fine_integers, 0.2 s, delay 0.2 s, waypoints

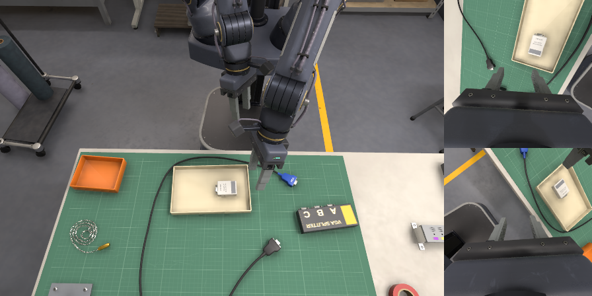R 424 -8 121, 30 16 -94, 88 -43 21, 50. L 619 52 119, 40 -11 -91, -88 -32 -35, 60. Camera 892 4 719, -49 -7 -87, -15 99 0
42356,-837,12128,25751,16596,5403,4981,61911,5225,11868,-23637,17360,-5903,5982

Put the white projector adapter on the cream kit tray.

done
